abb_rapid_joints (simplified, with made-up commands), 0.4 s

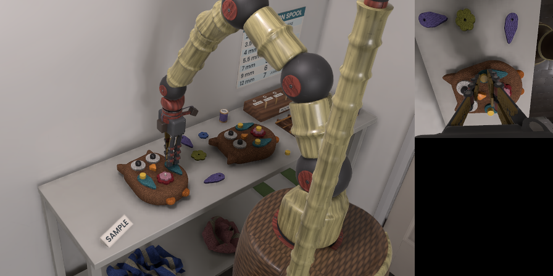R joints 10 26 27 96 1 31 -83, 576 -98 90, 0 0 -100, -95 30 0, 18. Torso joints 249. Base. Camera -203 863 1085, 45 -67 -59, -80 -59 7
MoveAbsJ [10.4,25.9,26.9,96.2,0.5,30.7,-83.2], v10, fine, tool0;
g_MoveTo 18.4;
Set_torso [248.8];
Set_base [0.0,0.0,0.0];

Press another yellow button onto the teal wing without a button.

MoveAbsJ [10.4,26.5,27.2,95.8,0.5,30.3,-83.1], v10, fine, tool0;
g_MoveTo 0.0;
Set_base [0.1,-0.1,0.0];
